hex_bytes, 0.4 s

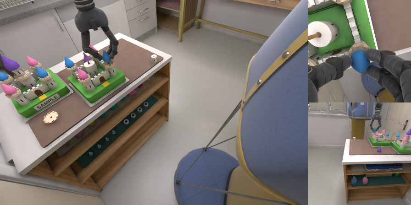R -236 334 534, 0 100 0, 89 0 45, 23, tips 0 -25 176, 15 19 178, -15 22 178. Camera 1305, -5 79 61, 100 6 0

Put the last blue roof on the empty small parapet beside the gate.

7F27FD8297D38047FDF1E800800800800800800800800800
